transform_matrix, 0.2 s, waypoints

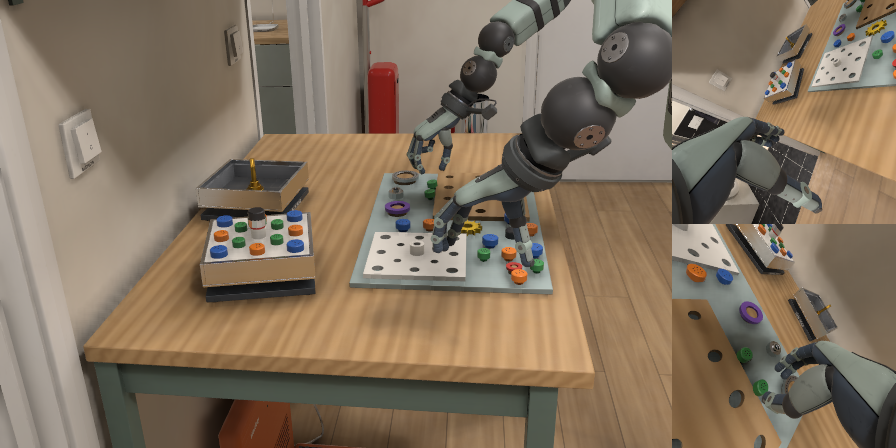R 508 -288 60, 0 0 -100, 96 28 0, 29, tips 13 19 104, 20 60 105, 5 60 105, -9 34 56. L 415 338 183, 1 0 -100, -90 44 -1, 81, tips 13 10 103, 18 -89 104, 3 -89 105, -11 -90 102. Base. Camera 439 1123 563, 17 -90 -40, -98 -16 -5
right matrix: -0.282 0.959 -0.003 0.508 0.959 0.282 -0.001 -0.288 0.000 -0.003 -1.000 0.060; gripper: 0.029; thumb: 0.013 0.019 0.104; index: 0.020 0.060 0.105; middle: 0.005 0.060 0.105; ring: -0.009 0.034 0.056
left matrix: -0.445 -0.896 0.006 0.415 -0.896 0.445 0.000 0.338 -0.002 -0.005 -1.000 0.183; gripper: 0.081; thumb: 0.013 0.010 0.103; index: 0.018 -0.089 0.104; middle: 0.003 -0.089 0.105; ring: -0.011 -0.090 0.102
base: 0.000 0.000 0.000

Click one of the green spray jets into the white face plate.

right matrix: -0.282 0.959 -0.004 0.507 0.959 0.282 -0.001 -0.287 0.000 -0.004 -1.000 0.060; thumb: 0.012 0.018 0.104
left matrix: -0.445 -0.896 0.005 0.415 -0.896 0.445 0.000 0.338 -0.002 -0.004 -1.000 0.183
